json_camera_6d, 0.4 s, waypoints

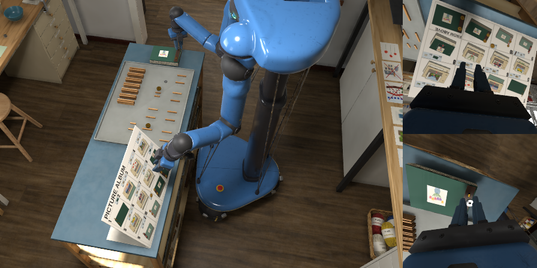R -129 -498 2024, -1 54 84, 94 -29 19, 16. L -181 132 1460, -50 44 75, -7 84 -54, 22. Base. Camera 1510, 1 -54 -84
{"right": {"position": [-0.129, -0.498, 2.024], "rotation": [-0.350, -0.788, 0.507, 0.937, -0.291, 0.194], "gripper": 0.016}, "left": {"position": [-0.181, 0.132, 1.460], "rotation": [0.863, 0.319, 0.391, -0.066, 0.839, -0.540], "gripper": 0.022}, "base": [0.000, 0.000, 0.000]}

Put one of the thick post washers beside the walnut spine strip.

{"right": {"position": [-0.131, -0.499, 2.029], "rotation": [-0.350, -0.788, 0.507, 0.937, -0.290, 0.195], "gripper": 0.012}, "left": {"position": [-0.181, 0.131, 1.460], "rotation": [0.863, 0.319, 0.391, -0.066, 0.839, -0.540], "gripper": 0.022}, "base": [0.000, 0.000, 0.000]}
